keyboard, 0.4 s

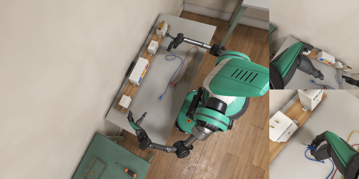R 65 1322 786, -46 81 -37, 19 49 85, 7, tips 15 38 122, 23 62 124, 6 60 123, -10 43 56, -22 42 51. L -191 1042 152, 22 36 91, 96 -25 -14, 96, tips 15 12 123, 21 -106 124, 4 -106 125, -13 -107 122, -28 -104 102. Base. Camera 1402, -19 94 29, 98 20 0

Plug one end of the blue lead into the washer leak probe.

R> a11 f5 w3 k1 e2 l4 x7
